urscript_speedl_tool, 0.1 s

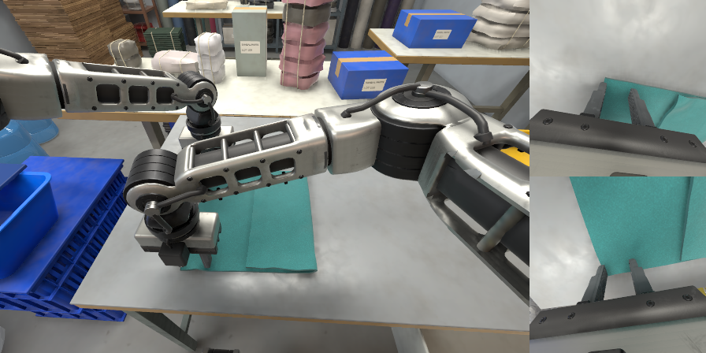R -129 404 181, -2 100 0, 100 2 -3, 37. L -122 402 408, 3 100 0, 100 -3 -2, 37. Base. Head 3 46. Camera 1163, 0 72 70, 100 0 0

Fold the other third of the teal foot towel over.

speedl(in_tool([0.008, -0.002, 0.012, 0.00, 0.00, 0.00]), a=5) # right
rq_move(169) # right
speedl(in_tool([0.001, 0.000, 0.021, 0.00, 0.00, 0.00]), a=5) # left
rq_move(169) # left
set_base([0.000, 0.000, 0.00])
set_head([0.00, 0.00])
